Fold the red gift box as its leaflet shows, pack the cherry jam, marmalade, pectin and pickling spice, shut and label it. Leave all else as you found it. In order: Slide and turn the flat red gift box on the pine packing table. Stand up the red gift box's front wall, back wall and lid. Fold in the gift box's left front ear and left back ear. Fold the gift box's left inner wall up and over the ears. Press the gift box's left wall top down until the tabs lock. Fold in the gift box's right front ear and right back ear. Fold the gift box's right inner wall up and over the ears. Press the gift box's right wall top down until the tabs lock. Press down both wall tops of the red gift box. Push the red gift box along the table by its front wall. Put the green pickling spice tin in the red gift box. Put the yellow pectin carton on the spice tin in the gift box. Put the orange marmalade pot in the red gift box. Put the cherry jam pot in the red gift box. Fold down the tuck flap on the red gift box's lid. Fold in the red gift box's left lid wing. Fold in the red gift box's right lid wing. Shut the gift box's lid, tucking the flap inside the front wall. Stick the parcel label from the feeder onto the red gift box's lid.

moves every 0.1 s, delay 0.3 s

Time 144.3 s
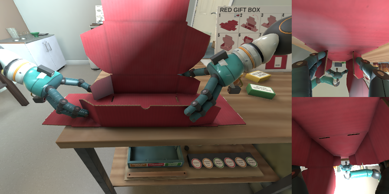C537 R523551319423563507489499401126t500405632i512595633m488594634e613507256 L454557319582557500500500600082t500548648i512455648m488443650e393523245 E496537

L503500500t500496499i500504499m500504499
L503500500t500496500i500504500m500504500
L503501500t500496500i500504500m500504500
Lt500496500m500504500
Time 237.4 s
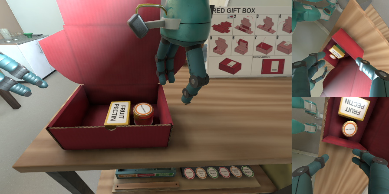C537 R516535302507600503467499594058t500462646i512538647m488537647e582483287 L443531300564577499449543575077t500547646i512454646m488453646e366490236 E496537

R552500519502494494500
R550500523502493494500
R541500532503492493500
R532500542505492492500
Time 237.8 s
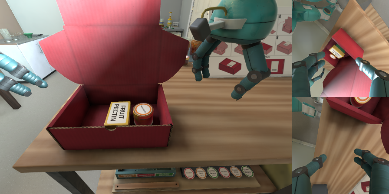C537 R539535306515599507458500591070t500456646i512543647m488543647e599477279 L443531300564577499449542575077t500547646i512454646m488453646e366490236 E496537

R520500550505492492500
R511500554505492492500
R503500555506492493500e476497517
R499500555506492493500
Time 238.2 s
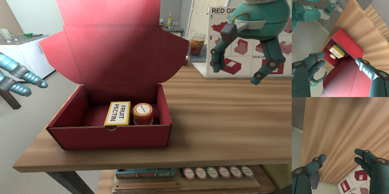C537 R555535319522597513449500586071t500456646i512543647m488543647e606474275 L443531300563577500449542575077t500547646i512454646m488453646e366490236 E496537

R494500556506492493500
R491501554506493493500
R491501544506494495500
R492501531505495496500
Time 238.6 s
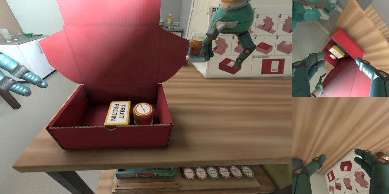C537 R559535345532592524439501579071t500455646i512543647m488543647e597473281 L443531300563577499449542575077t500547646i512454646m488453646e366490236 E496537

R495500517
hold
hold
hold
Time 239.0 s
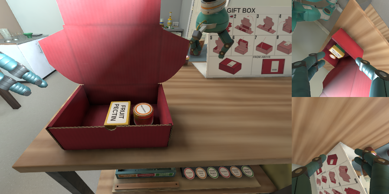C537 R556535362536588532432501574071t500455646i512543647m488543647e584474287 L443531300563577499449542575077t500547646i512454646m488453646e366490236 E496537

hold
hold
hold
R500501500
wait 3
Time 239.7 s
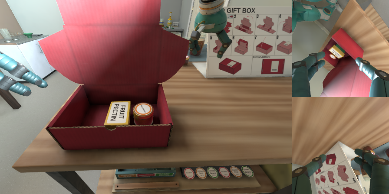C537 R556535363536587533432500574071t500455646i512543647m488543647e583475288 L443531300563577499449542575077t500547646i512454646m488453646e366490236 E496537

R500500499
R502500497 B502501502
R506500495500501500500 B504501504
R508500493 B505501506
R511501491500502500500 B507502507
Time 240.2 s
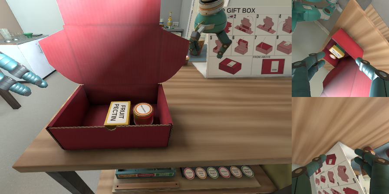C537 R556536362536587533432500574071t500455646i512543647m488543647e583475288 L443531300563577499449542575077t500547646i512454646m488453646e366490236 E496537

R514500488 B509502509
R515500486500502500500 B511502511
R517501484499503500500 B512503513
R519501481499503500500e521494489 B513504514
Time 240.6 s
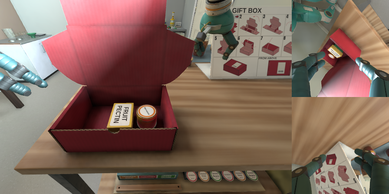C537 R559536359536587532434500575071t500455646i512543647m488543647e587475286 L443531300563577499449542575077t500547646i512454646m488453646e366490236 E496537

R519500479500503500500 B514504515
R520500478500503500500 B515504515
R522502478499504500500 B515504516
R522500478500504500500 B515504516
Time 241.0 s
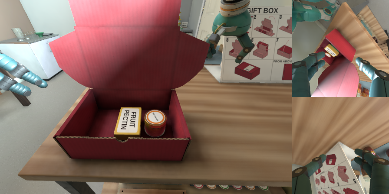C537 R567536351538587531437500577071t500455646i512543647m488543647e597474281 L443531300564577500449542575077t500547646i512454646m488453646e367490236 E496537

R521500476500503500500 B516504517
R521500475500503500500 B516504517
R520500477499504500500 B515503516
R519501478499503500500 B515503515
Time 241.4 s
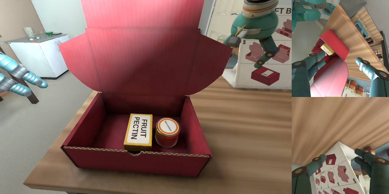C537 R576536341539587529441500581071t500455646i512543647m488543647e606472274 L443531300564577499449543575077t500547646i512454646m488453646e367490236 E496537

R518500478500503500500 B514504515
R516500479500503500500 B513504514
R514500481500503500500 B512503513
R513500483 B510502511
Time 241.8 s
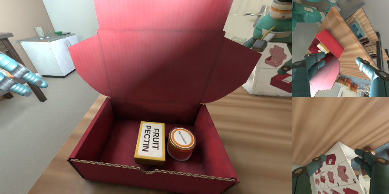C537 R585536331540587527444500583071t500455646i512543647m488543647e615470266 L443531300564577500449542575077t500547646i512454646m488453646e367490236 E496537

R512500486499502500500 B509502509
R509500488 B507502507
R506500491500501500500 B506502506
R504500494 B504501504
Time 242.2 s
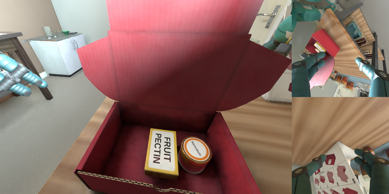C537 R590536324541587526447500585071t500455646i512543647m488543647e621468261 L443531300564577499449543575077t500547646i512454646m488453646e366490236 E496537

R503500497500501500500
hold
R500500499
hold
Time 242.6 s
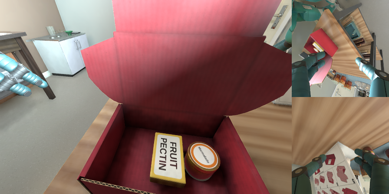C537 R593536319542587525449500586071t500455646i512543647m488543647e623467257 L443531300564577499449543575077t500547646i512454646m488453646e367490236 E496537

hold
hold
hold
R497503521501499499500
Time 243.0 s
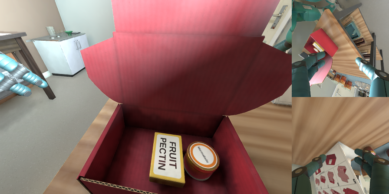C537 R593536319542587525449500586071t500455646i512543647m488543647e623467258 L443531300563577499449542575077t500547646i512454646m488453646e366490236 E496537

R495507542501498499500
R494510551501498498500
R496509551501498498500
R500509550502498499500
R506509550
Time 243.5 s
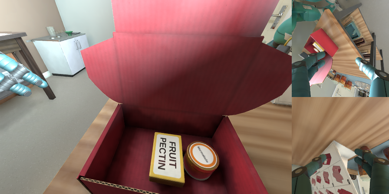C537 R592537328542587526448500585071t500455646i512543647m488543647e619470263 L443531300563577500449542575077t500547646i512454646m488453646e366490236 E496537

R511509550
R513508548e469507521
R513505538
R512502527
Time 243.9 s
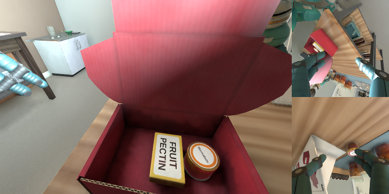C537 R592542350543586527446500584071t500455646i512543647m488543647e608476273 L443531300563577500449542575077t500547646i512454646m488453646e366490236 E496537

R507501514
hold
R500500501
hold
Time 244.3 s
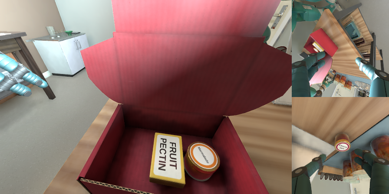C537 R598544366543586527446500584071t500455646i512543647m488543647e596479281 L443531300563577500449542575077t500547646i512454646m488453646e366490236 E496537

hold
R500511501
R501522502t500504500i500497500m500497500
R501527502t500502500i500498500m500498500
R500524502t500505500i500497500m500497500
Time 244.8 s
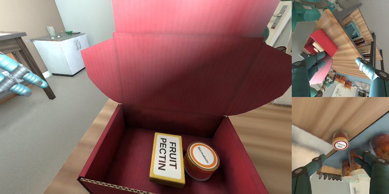C537 R599544367543586528446499584071t500455646i512543647m488543647e595479281 L443531300563577499449542575077t500547646i512454646m488453646e366490236 E496537

R500517500t500503500i500497500m500497500
R500509500t500505500i500495500m500495500
Rt500505500i500495500m500495500
R499501500t500505500i500495500m500495500
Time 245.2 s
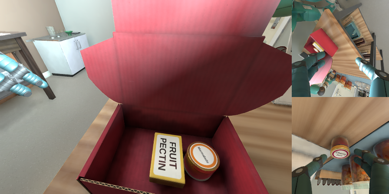C537 R599554368543586528446500584066t500458646i512541647m488541647e592484282 L443531300563577499449542575077t500547646i512454646m488453646e366490236 E496537

Rt500505500i500495500m500495500
R500501500t500505500i500495500m500495500
Rt500501500i500495500m500495500
Rt500499500i500494500m500495500
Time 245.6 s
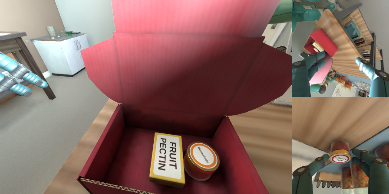C537 R599557368543586528446499584056t500464646i512536647m488536647e591486282 L443531300563577500449542575077t500547646i512454646m488453646e366490236 E496537

Ri500494500m500499500
Ri500494500
Rt500505499i500498499m500497499
Rt500510498i500495498m500493498
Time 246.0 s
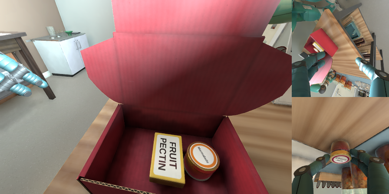C537 R599557368543586528446499584049t500465646i512530647m488532647e591486282 L443531300563577499449542575077t500547646i512454646m488453646e366490236 E496537

Rt500515497i500491498m500489498
Rt500514497i500490498
R500497500t500514497i500489498m500489498
R500493500
R496484492500499500500
R490474478500498500500
R485470465500497500500e537477483
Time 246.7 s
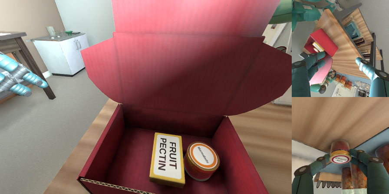C537 R599557368543586528446500584046t500467645i512529647m488531647e591486282 L443531300563577499449542575077t500547646i512454646m488453646e366490236 E496537

R484474457500496500500e535478480
R484480453499491500500e535481476
R485482453499482500500e536481471
R487486453499476500500e536481467
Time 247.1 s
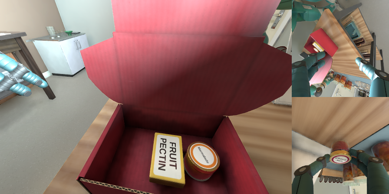C537 R595547360542586530444499583046t500467645i512529647m488531647e602479278 L443531300564577499449542575077t500547646i512454646m488453646e366490236 E496537

R488486453499472500500e535479462
R489489458499470500500e530479462
R491493464499470500500
R493495469499470500500
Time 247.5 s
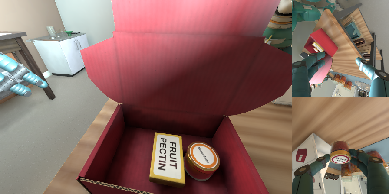C537 R588539340535585539426500567046t500467645i512529647m488531647e617471265 L443531300564577499449543575077t500547646i512454646m488453646e366490236 E496537

R495494471500470500500
R495495475500473500500
R496497480499479500500
R497498488500487500500
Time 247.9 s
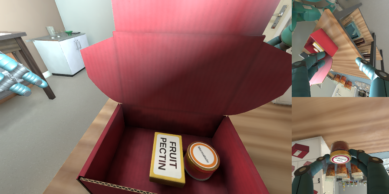C537 R583535325515586549404500529046t500467645i512529647m488531647e628462249 L443531300564577499449543575077t500547646i512454646m488453646e366490236 E496537

R499499495
hold
R500499500499500501500
hold
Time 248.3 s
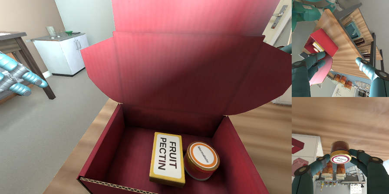C537 R581533316499585552400500498046t500467645i512528647m488531647e632456238 L443531300564577500449542575077t500547646i512454646m488453646e366490236 E496537

R501499500500500500500
hold
R500500500
B496501497
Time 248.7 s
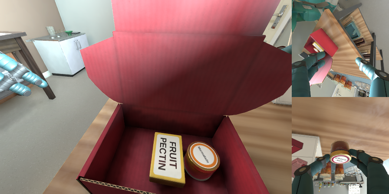C537 R581533316498586551400499497046t500467645i512528647m488531647e632456238 L443531300563577499449542575077t500547646i512454646m488453646e366490236 E496537

B486505490
B472511480
B460517470
B451520463
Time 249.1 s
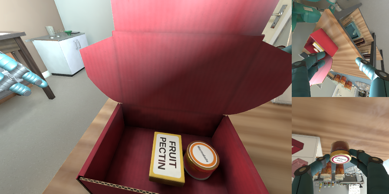C537 R581533316498586551400500497046t500467645i512528647m488531647e632456237 L443531300563577499449543575077t500547646i512454646m488453646e366490236 E496537

B447522460
B448521461
B455518466
B466514474
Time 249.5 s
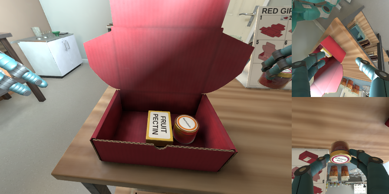C537 R581533316498586552400500497046t500467645i512528647m488531647e633456243 L443531300563577499449542575077t500547646i512454646m488453646e367490237 E496537

B479509484
hold
hold
hold
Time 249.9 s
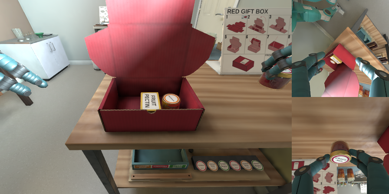C537 R581533316498585552400500497046t500467645i512528647m488531647e633456241 L443531300563577500449542575077t500547646i512454646m488453646e367490238 E496537

hold
hold
hold
hold
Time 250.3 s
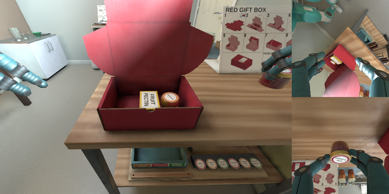C537 R581534316498586551400500497046t500467645i512528647m488531647e632456237 L443531300563577499449543575077t500547646i512454646m488453646e366490236 E496537

hold
hold
hold
R478499501500493500500
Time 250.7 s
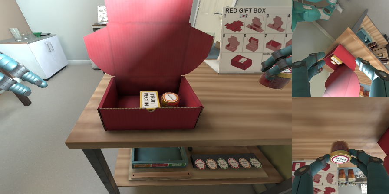C537 R581533316498586551400500497046t500467645i512528647m488531647e632456238 L443531300563577499449542575077t500547646i512454646m488453646e366490236 E496537

R457500502500487500500
R446500502500484500500
R447499502500484500500
R447498502500483500500
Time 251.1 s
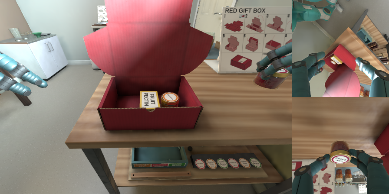C537 R575533316495586551400500490046t500467645i512528647m488531647e632457239 L443531300563577500449542575077t500547646i512454646m488453646e366490236 E496537

R448499502500483500500
R448499502500484500500e478511532
R448500502500484500500e475509532
R448499502501484500500
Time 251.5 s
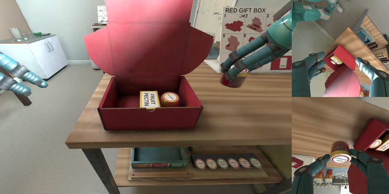C537 R555533317484586549405500470046t500467645i512528647m488531647e626464252 L443531300563577499449542575077t500547646i512454646m488453646e366490236 E496537

R448500502500484500500
R448499502500484500500
R449499502500484500500
R448499502500484500500
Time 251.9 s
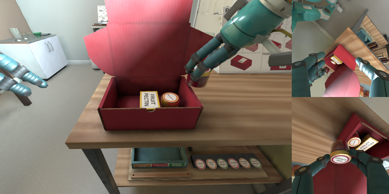C537 R529533318472586543416500445046t500467645i512528647m488531647e616469266 L443531300563577499449542575077t500547646i512454646m488453646e366490236 E496537

R447499502500484500500
R448499502500484500500
R450499502500484501500
R459499502501487501500
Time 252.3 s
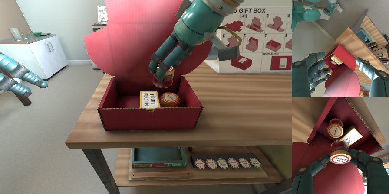C537 R507533320463586535432500427046t500467645i512528647m488531647e602472278 L443531300563577499449542575077t500547646i512454646m488453646e366490236 E496537

R471500501501491500500e476499510
R485499501
hold
R501499500500500501500
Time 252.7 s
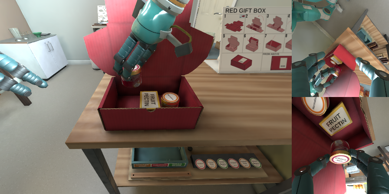C537 R487533320456586527448500414046t500467645i512528647m488531647e586475286 L443531300563577499449542575077t500547646i512454646m488453646e366490236 E496537

R501499500
hold
hold
R500500500
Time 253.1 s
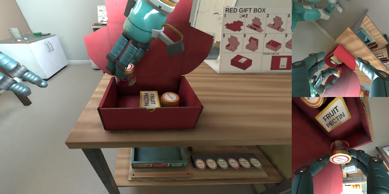C537 R485533321455585526450500413046t500467645i512528647m488531647e583474288 L443531300563577500449542575077t500547646i512454646m488453646e366490236 E496537

hold
R501499500
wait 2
R500500500
hold
R499507501500501499500
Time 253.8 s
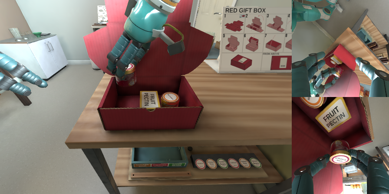C537 R485532321455585526450500413046t500467645i512528647m488531647e583474288 L443531300563577499449542575077t500547646i512454646m488453646e366490236 E496537

R497520503500503499500
R496531504500503500500
R498534502
R500533501
R500534500
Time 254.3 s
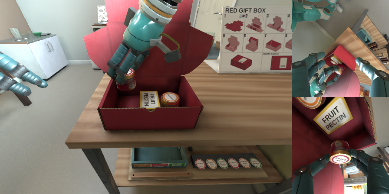C537 R484538322456586527448500415046t500467645i512528647m488531647e582476288 L443531300563577499449542575077t500547646i512454646m488453646e366490236 E496537

R500529500
R500518499
R500508499t500507499i500495499m500495499
Rt500501500i500500501m500500501
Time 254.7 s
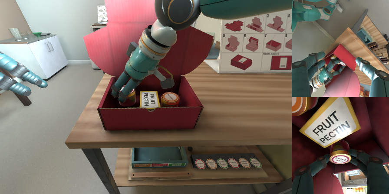C537 R484553322456586527448500415046t500467645i512528647m488531647e580485287 L443531300563577499449542575077t500547646i512454646m488453646e366490236 E496537

R501504500t500499500i500502500m500502500
Rt500498500i500503500m500503500
R500502500t500497500i500504500m500504500
Rt500495500i500508500m500505500
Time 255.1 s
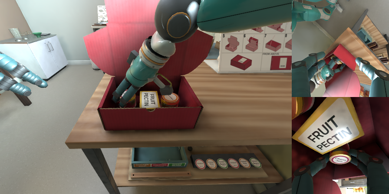C537 R484556322456585527448500415048t500466646i512529647m488532647e579488287 L443531300563577499449542575077t500547646i512454646m488453646e366490236 E496537

Rt500497500i500506500
Rm500502500
hold
hold
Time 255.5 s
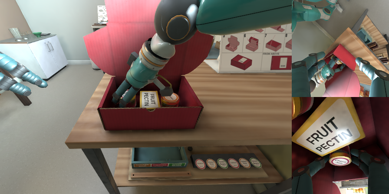C537 R484557322456586527448500415055t500463646i512533647m488535647e579488287 L443531300563577499449542575077t500547646i512454646m488453646e366490236 E496537

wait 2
R504478498 L504493509490494496500t500492500i500509500m500509500
R510458495499501500500 L507485517480488493500t500489500i500512500m500512500
R521456491495504501500 L510481520476486491500t500490500i500512500m500512500
R532468487489507502500t500504500i500495500m500496500 L510483520476486491500t500497500i500501500m500501500
R542478485485510502500t500512500i500488500m500488500e538480486 L510483520475486491500t500492498i500506499m500506499
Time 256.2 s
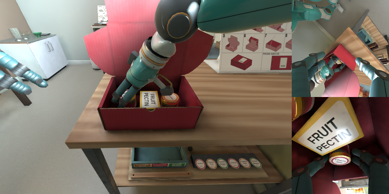C537 R485553322456586527448500415059t500461646i512537647m488537647e580486287 L443530301565576498447547571074t500546646i512456647m488455646e367490238 E496537

R547487483483511503500t500512500i500488500m500488500e541484481 L509482521476485492500t500497500i500503500m500503500
R549492483482512503500t500512500i500487500m500487500 L509482520476485492500t500495500i500505500m500505500
R548493483482512503500t500503499i500498499m500498499 L509483519476486491500t500493500i500505500m500505500
R547493486481513504500t500509498i500493498m500493498 L509482520476486491500t500483496i500513498m500513498
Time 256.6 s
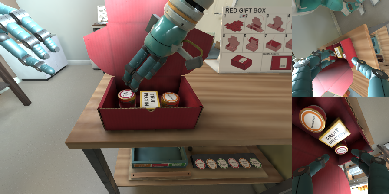C537 R497538316456588520440488421051t500465646i512533647m488533647e593476283 L448522310575564486444574537055t500536645i512465646m488464646e374491249 E496537

R542496489481513506500t500504500i500495500m500496500 L509483519476486491500t500496500i500503500m500503500
R527500497483513513500i500496500 L509484519477486492500t500505501i500497501m500497501
R512504503485513520500t500502501i500497501m500497501 L509485520477486492500m500494501
R504506509486514524500t500510497i500493498m500493498 L510487521476485491500t500506501
